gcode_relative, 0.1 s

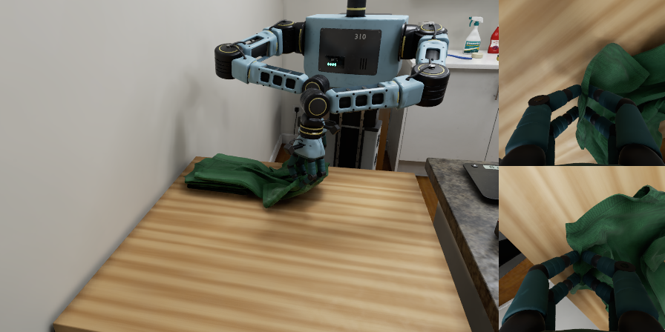R 365 -39 931, 3 -2 -100, 94 -33 3, 1, tips 18 -10 129, 19 7 128, -19 7 128, -19 -8 129. L 526 -5 930, 6 -6 -100, -41 -91 3, 0, tips 19 9 128, 19 -7 128, -19 -8 129, -19 7 128. Base. Camera 1440 271 1425, -81 -39 -43, -43 90 -2

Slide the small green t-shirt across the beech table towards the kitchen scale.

T1 G91 G1 X2.1 Y-2.0 Z12.1 A-0.2 B-0.3 C-1.2 S0.0
T2 G91 G1 X3.7 Y-2.0 Z11.4 A-0.6 B-0.7 C0.6 S0.0
